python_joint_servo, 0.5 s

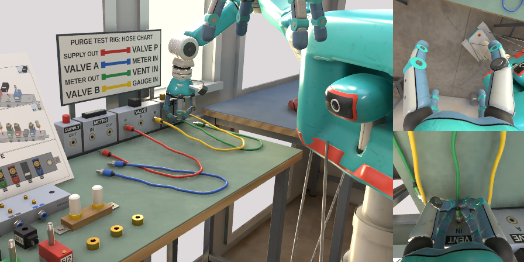R joints 52 115 -79 117 96 -55 29, 291 -563 44, 3 -5 -100, 97 -26 4, 10, tips 0 -9 120, 8 0 119, 0 15 122, -15 0 122. L joints 125 58 -83 98 -52 97 -22, 392 148 357, 0 0 -100, 0 -100 0, 126, tips 0 73 123, 73 0 123, 0 -73 123, -73 0 123. Torso joints 385. Base. Camera 624 591 392, -31 -90 -31, -95 31 3
right.servo_j([0.910, 2.011, -1.386, 2.036, 1.679, -0.965, 0.513])
right.gripper.move(0.010)
right.move_thumb(0.000, -0.009, 0.120)
right.move_index(0.008, 0.000, 0.119)
right.move_middle(0.000, 0.015, 0.122)
right.move_ring(-0.015, 0.000, 0.122)
left.servo_j([2.184, 1.012, -1.449, 1.716, -0.916, 1.692, -0.384])
left.gripper.move(0.126)
left.move_thumb(0.000, 0.073, 0.123)
left.move_index(0.073, 0.000, 0.123)
left.move_middle(0.000, -0.073, 0.123)
left.move_ring(-0.073, 0.000, 0.123)
torso.move(0.385)
base.move(0.000, 0.000, 0.000)

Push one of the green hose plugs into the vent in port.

right.servo_j([0.907, 1.998, -1.383, 1.999, 1.668, -0.960, 0.509])
right.gripper.move(0.000)
right.move_thumb(0.000, 0.006, 0.110)
right.move_index(-0.013, 0.000, 0.104)
right.move_middle(0.000, -0.015, 0.102)
right.move_ring(0.014, 0.000, 0.102)
left.servo_j([2.184, 1.009, -1.450, 1.713, -0.916, 1.693, -0.385])
